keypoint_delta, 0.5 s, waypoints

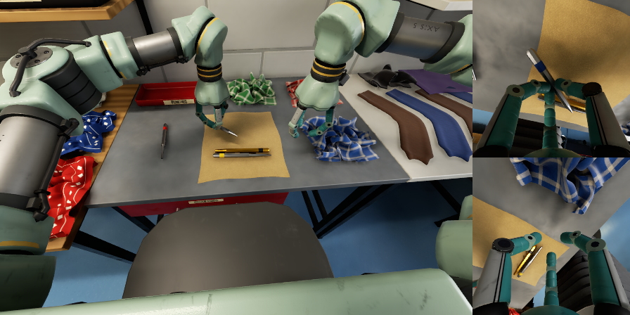R 183 331 361, 0 100 0, 9 0 -100, 36, tips 0 -26 146, 22 13 147, -23 13 147. L -66 368 425, -1 100 -3, 59 3 81, 6, tips 0 15 145, 6 -7 142, -6 -7 142. Base. Head -5 51. Camera 1211, 0 78 62, 100 0 0

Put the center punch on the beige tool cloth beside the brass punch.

R500500500500500504500500495t500500500i499500500m500500500 L550506493487499455513492459t500490495i493507495m507507495 B500500500
